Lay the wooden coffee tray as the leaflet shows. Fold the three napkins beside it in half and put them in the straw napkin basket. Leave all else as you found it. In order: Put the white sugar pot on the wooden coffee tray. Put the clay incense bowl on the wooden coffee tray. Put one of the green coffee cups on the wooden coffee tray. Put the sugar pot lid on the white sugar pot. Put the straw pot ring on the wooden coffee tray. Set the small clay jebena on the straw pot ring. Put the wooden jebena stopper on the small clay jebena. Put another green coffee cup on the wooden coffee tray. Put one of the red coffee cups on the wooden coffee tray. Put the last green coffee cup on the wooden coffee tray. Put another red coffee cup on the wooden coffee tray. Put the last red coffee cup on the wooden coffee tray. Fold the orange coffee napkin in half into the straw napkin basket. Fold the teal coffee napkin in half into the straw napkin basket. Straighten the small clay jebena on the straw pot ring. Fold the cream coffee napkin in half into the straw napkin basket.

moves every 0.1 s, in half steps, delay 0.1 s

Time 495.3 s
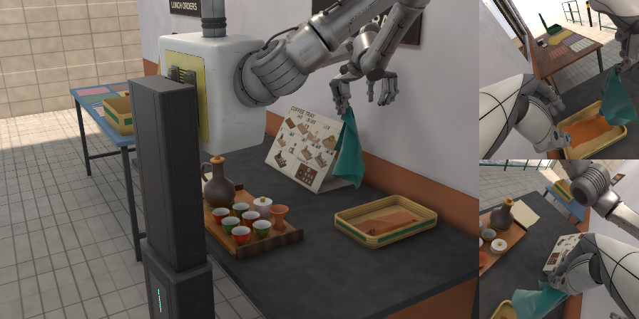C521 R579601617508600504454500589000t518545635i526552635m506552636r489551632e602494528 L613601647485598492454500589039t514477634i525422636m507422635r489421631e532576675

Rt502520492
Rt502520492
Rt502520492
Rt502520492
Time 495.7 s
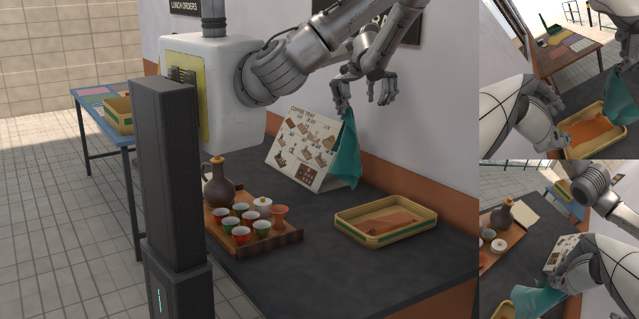C521 R579601617508600504454500589000t518545635i526552635m506552636r489551632e602494528 L613601647485598492454500589039t514477634i525422636m507422635r489421631e532576675

Rt502520492
Rt502520492
Rt502520492
Rt502520492
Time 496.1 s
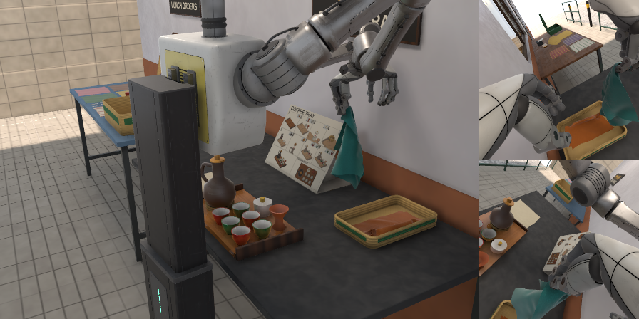C521 R579601617508600504454500589000t518545635i526552635m506552636r489551632e602494528 L613601647485598492454500589039t514477634i525422636m507422635r489421631e532576675

Rt502520492
Rt502520492
Rt502520492
Rt502520492
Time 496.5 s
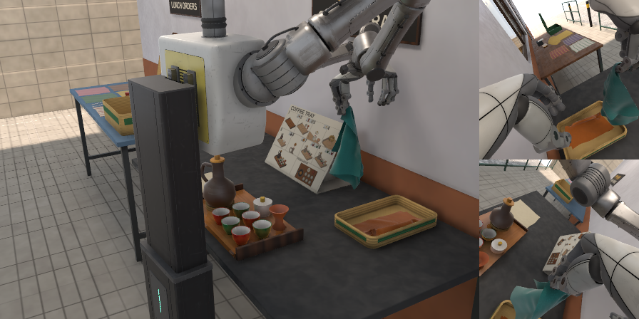C521 R579601617508600504454500589000t518545635i526552635m506552636r489551632e602494528 L613601647485598492454500589039t514477634i525422636m507422635r489421631e532576675

Rt502520492
Rt502520492
Rt502520492
Rt502520492
